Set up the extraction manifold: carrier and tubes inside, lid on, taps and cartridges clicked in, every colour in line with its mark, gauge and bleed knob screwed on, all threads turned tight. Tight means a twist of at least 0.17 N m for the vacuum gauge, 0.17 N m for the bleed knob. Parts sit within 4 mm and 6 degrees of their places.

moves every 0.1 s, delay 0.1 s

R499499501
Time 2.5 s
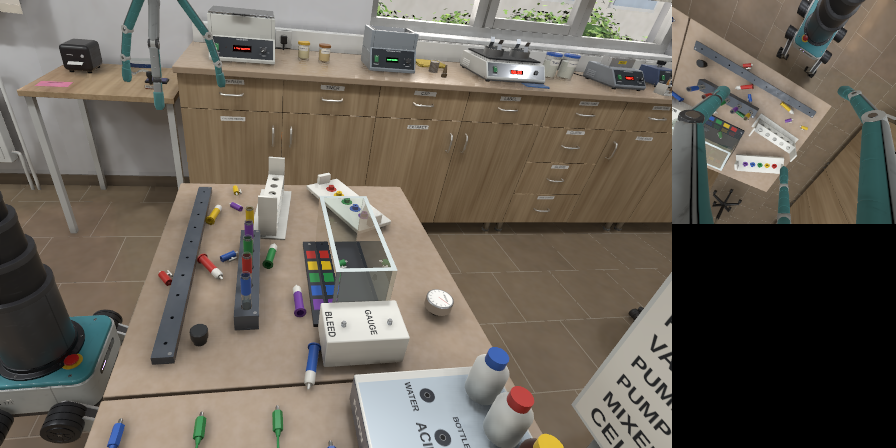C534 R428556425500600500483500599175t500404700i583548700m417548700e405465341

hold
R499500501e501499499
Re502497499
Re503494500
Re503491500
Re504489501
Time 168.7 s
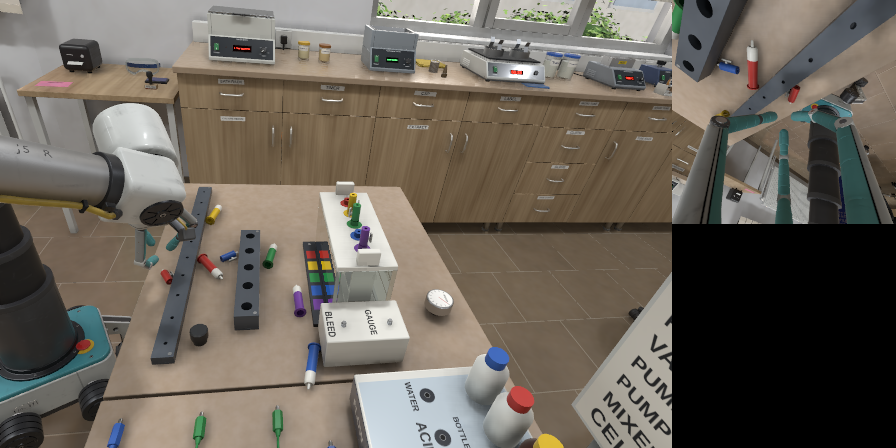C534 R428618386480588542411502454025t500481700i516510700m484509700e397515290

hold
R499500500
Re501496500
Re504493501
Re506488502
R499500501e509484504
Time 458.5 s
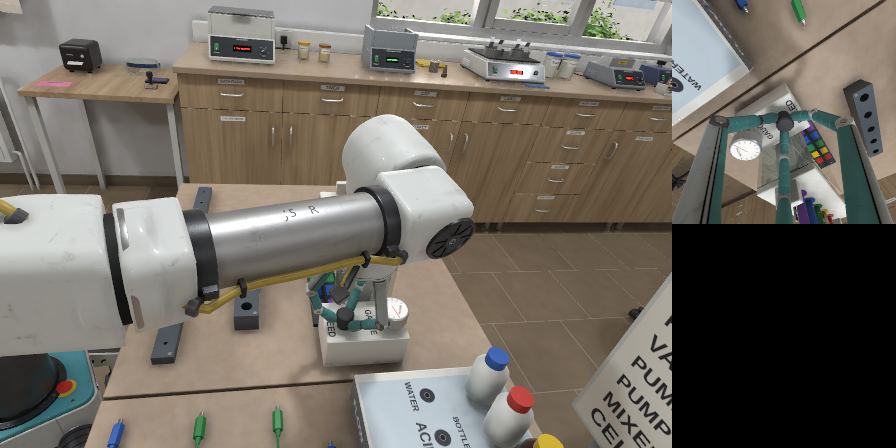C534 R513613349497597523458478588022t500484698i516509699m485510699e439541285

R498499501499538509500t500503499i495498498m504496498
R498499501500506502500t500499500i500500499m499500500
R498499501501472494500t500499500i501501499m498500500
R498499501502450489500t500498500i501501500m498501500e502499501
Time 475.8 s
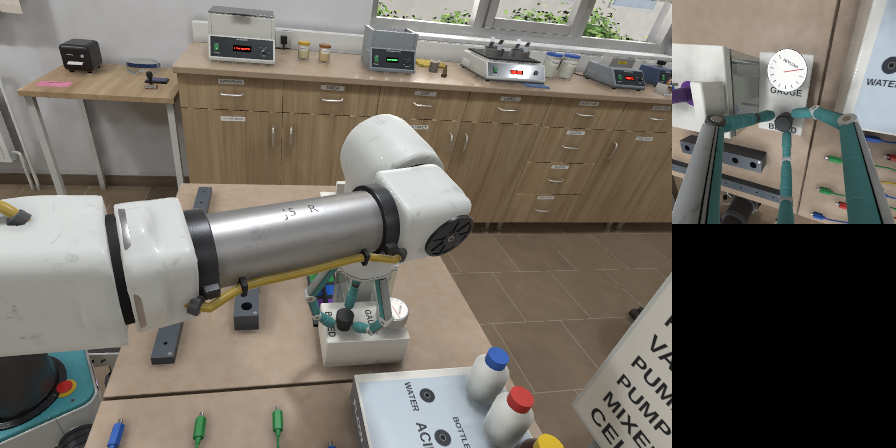C534 R512613349497598521472520406034t500477699i521508698m481515700e439542285

R499485498i501503501
R499472496m499499500
R499460494
R499451495
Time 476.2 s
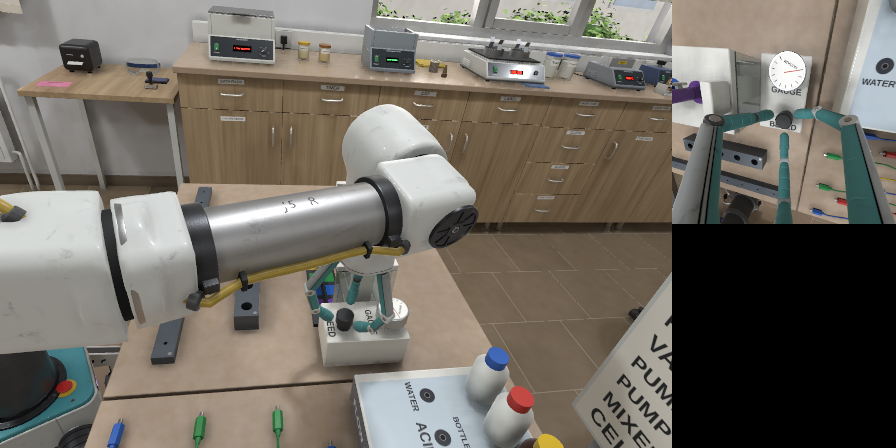C534 R512608348497598522472520406037t500475699i522512700m478513700e439541285

R499445497t500499501
R499444499
R499443499
R498446500
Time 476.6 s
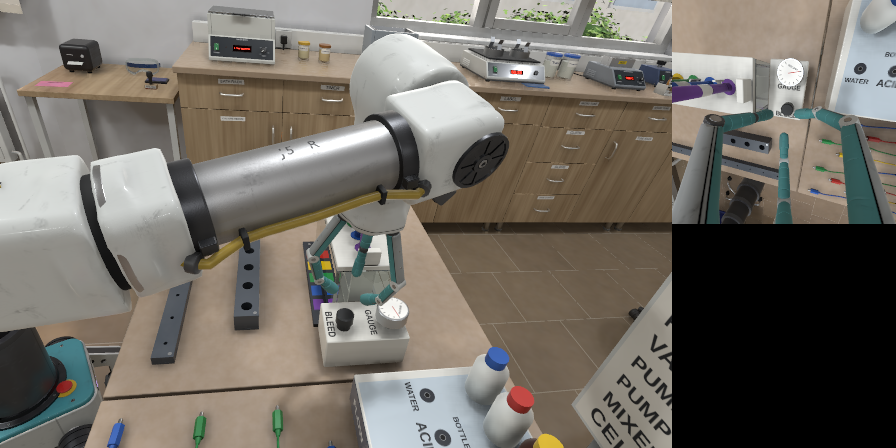C534 R513590347497598522472520406038t500474700i522512700m478513700e440538287

R498450500
R498458501
R498467500
R498477501
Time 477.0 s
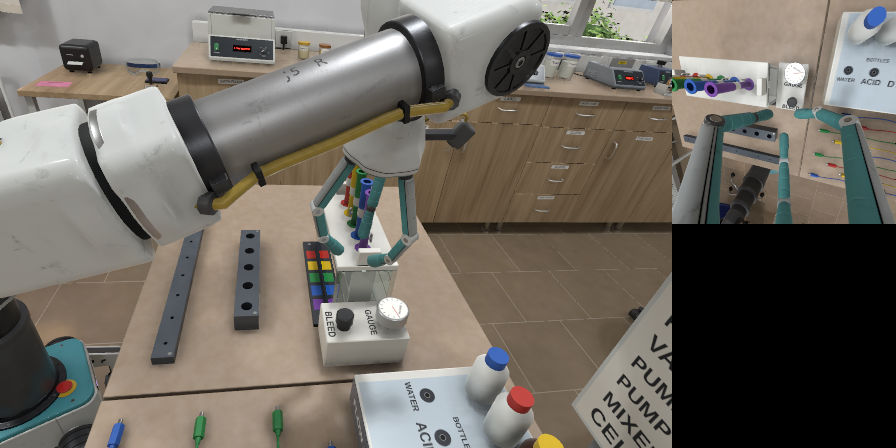C534 R513575347497598522472520406038t500474700i522512700m478513700e443536290

R498487500
hold
hold
hold
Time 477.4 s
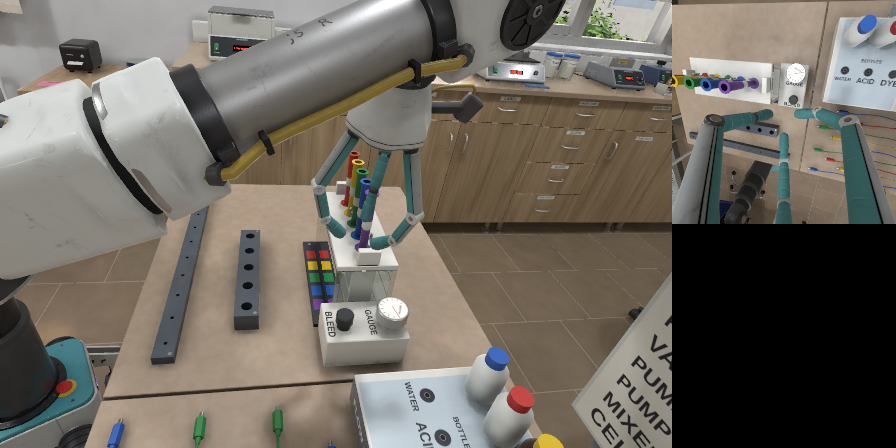C534 R513571347497598522472520406038t500474700i522512700m478513700e443535291

hold
hold
hold
hold
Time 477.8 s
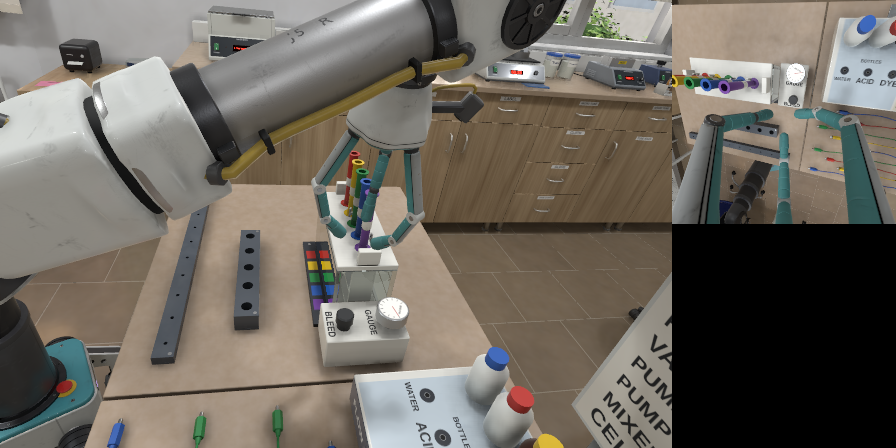C534 R513571347497598521472520406038t500474700i522512700m478513700e443535291

hold
hold
hold
hold
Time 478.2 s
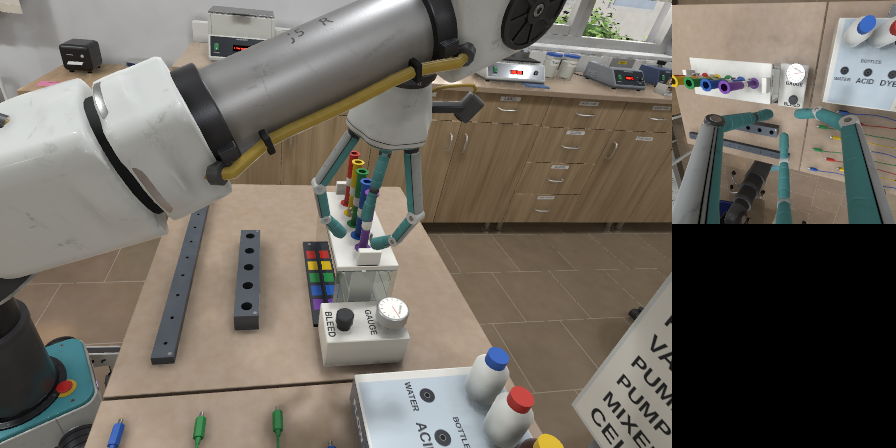C534 R513571347497598521472520406038t500474700i522512700m478513700e443535291

done
